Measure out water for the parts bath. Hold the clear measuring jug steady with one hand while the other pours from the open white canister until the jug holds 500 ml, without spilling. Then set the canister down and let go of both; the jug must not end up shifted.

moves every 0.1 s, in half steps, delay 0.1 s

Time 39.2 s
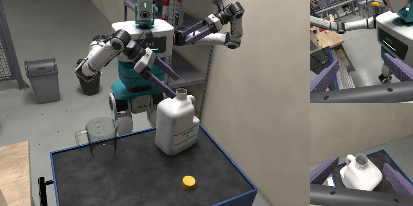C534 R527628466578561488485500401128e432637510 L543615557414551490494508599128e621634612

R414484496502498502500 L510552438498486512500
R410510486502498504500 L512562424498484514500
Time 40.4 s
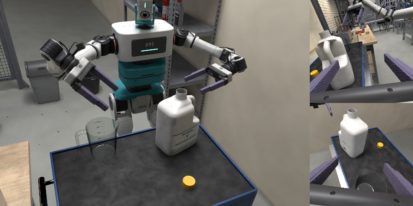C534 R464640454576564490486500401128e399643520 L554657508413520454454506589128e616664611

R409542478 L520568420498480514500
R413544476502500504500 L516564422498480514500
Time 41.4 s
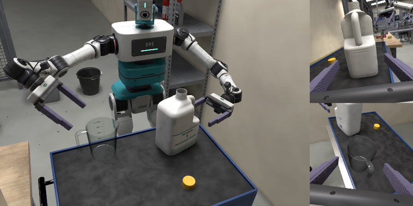C534 R437655447574567490487500401128e396641521 L558677483422506438437500578128e605676600

hold
R504502500 L498500498
R510508500 L490502492
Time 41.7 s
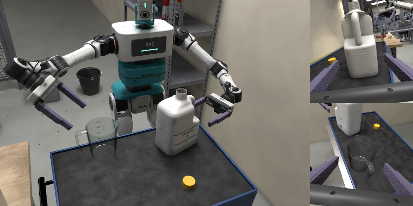C534 R437655447574567490487500401128e396641521 L558677483422506437437500578128e605676600

R520516498 L478504481
R534530495 L463504467
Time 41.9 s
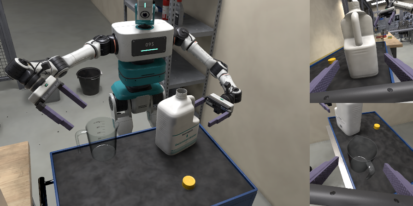C534 R438655447574567490487500401128e396642521 L557677483422506438437500578128e605677600

R546542493 L449504457
R552548493 L441504453
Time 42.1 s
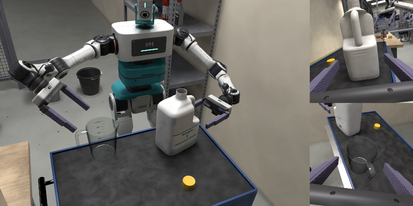C534 R443660447574567490487500401128e396646522 L552678478422505438438500578128e601677594

R552548493 L439504450
R552548493 L439506450
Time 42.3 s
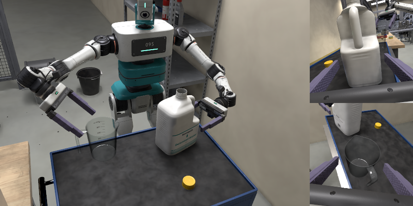C534 R447664446574567490487500401128e396648522 L547678474422505438438500578128e599677591

R550544493 L443504455
R542538495 L451504461500498500500
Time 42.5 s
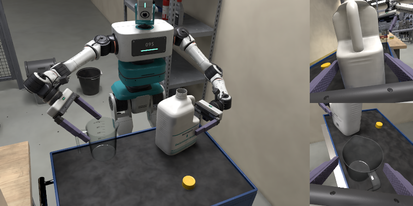C534 R453669445574567490487500401128e397651521 L540678469422505438438500578128e594676586

R532530497 L461502467
R524522497 L471502475
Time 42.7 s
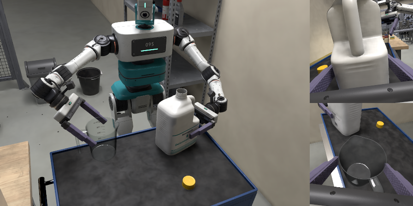C534 R458673445574567491487500401128e399653521 L534679464422505438438500578128e589676581

R518518496 L478502481
R514512498 L486500488
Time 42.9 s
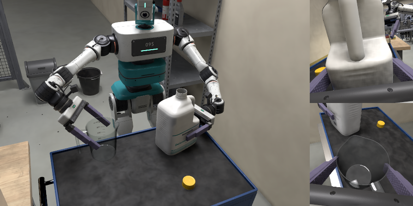C534 R461676444574567491487500401128e399655521 L531679461422505437437500578128e586675579

R508506500 L490500494
R504502500
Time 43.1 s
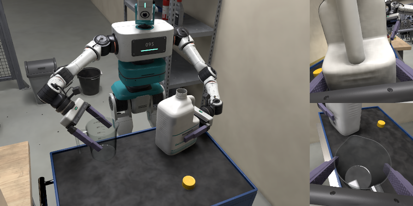C534 R462677444574567490487500401128e400655521 L529679460422505437437500578128e584675577

hold
hold
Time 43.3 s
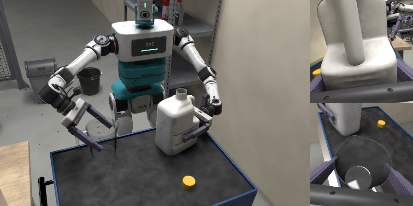C534 R463677444574567490487500401128e400655521 L529679459422505437437500578128e584675577

R498500500500500500460 L500500500500500500460
R498500500500500500460 L500500500500500500460
R500500500500500500460 L500498500500500500460
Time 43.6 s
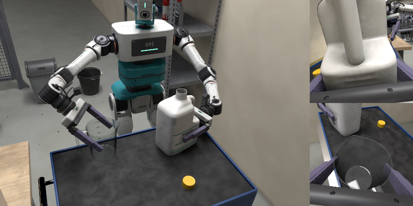C534 R463678444574567490487500401128e400655521 L529680459422505437437500578128e584675577

hold
R500500500500500500490 L500500500500500500460
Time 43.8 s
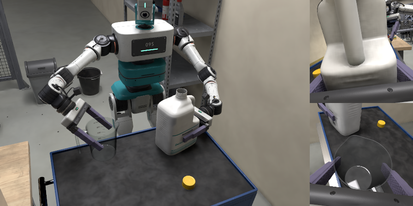C534 R463678444574567491487500401115e400655521 L529679460422505437437500578117e584675577

R500500500500500500490 L502500500500500500490
R500500500500500500490 L502500500500500500490
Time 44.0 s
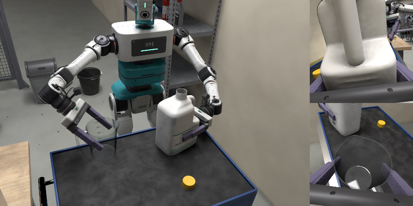C534 R463678444574567490487500401115e400655521 L529679460422505437437500578117e584675577

L502500500500500500490
hold
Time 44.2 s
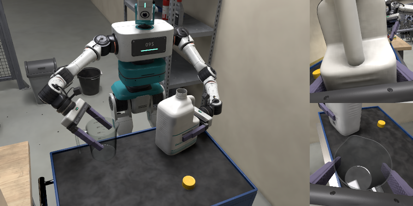C534 R463678444574567490487500401115e400655521 L529679460422505437437500578117e584675577

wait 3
L500490498
L500478496500500498500
L496460490498496488500
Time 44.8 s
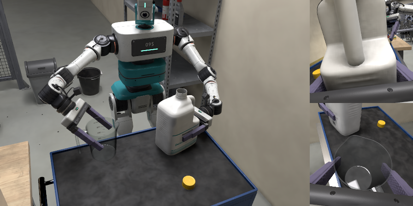C534 R463678444574567490487500401115e400655521 L529679460422505437437500578117e584675577

L488446484497492478500
L482442484495494472500
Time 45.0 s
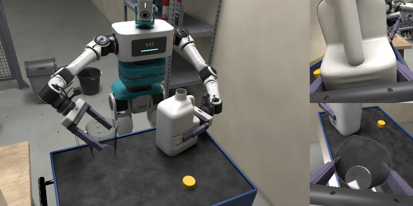C534 R463678444574567490487500401115e400655521 L529678458424510436436502577117e585672577

L480452482495494470500
L485462478493492468500
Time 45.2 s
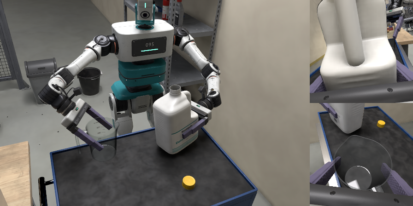C534 R463678444574567490487500401115e400655521 L526673456428520434435512575117e588663574

L485468476493492466500
L485474476493492466500e493430478
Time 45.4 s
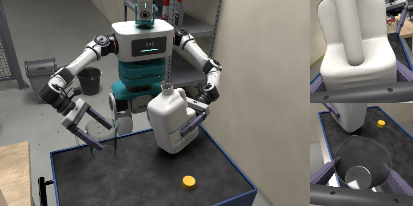C534 R463678444574567490487500401115e400655521 L525671453433528431434522572117e588656572

L483472474491492468500e485432478
L483472474489492466500e479432479
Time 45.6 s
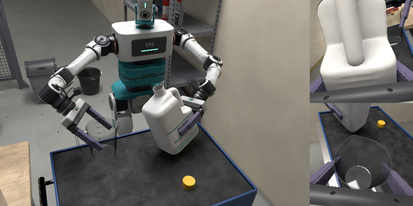C534 R463678444574567490487500401115e400655521 L523670450439535429436532570117e586649569

Re504504498 L483470472487490466500e473436479
Re504504498 L483470470485490468500e464442481
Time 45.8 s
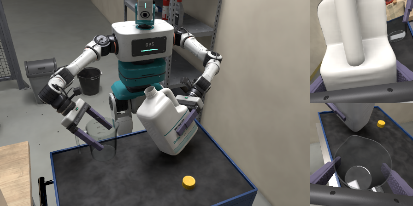C534 R463678444574567490487500401115e400655521 L521669447445539426438539568117e584645568

L481472470481492470500e462442483
L483470470479492469500
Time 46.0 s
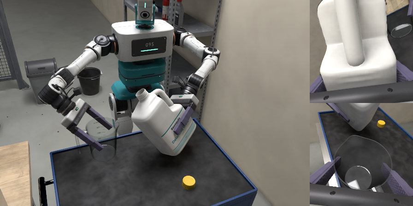C534 R463678444574567490487500401115e400656521 L519668444453542423441550563117e580639565

L483470470477492471500
L485466470475492473500
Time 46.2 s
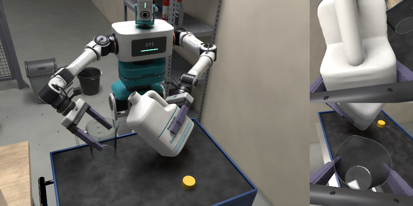C534 R463678444574567490487500401115e400656521 L516667440460542419446561558117e575634564

L483468474473492473500
L483468476473490475500
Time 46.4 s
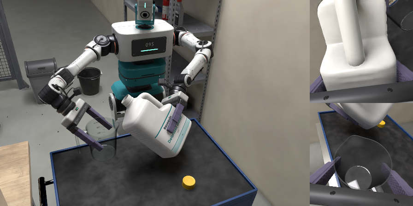C534 R463678444574567490487500401115e400656521 L513665436468537413452573549117e567629561

L485468478475490477500
L490470480476492481500
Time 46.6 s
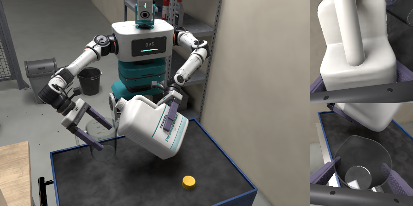C534 R463678444574567490487500401115e400656521 L511663434473533410456580542117e565631561

L496474484480494484500
L500480490486494490500
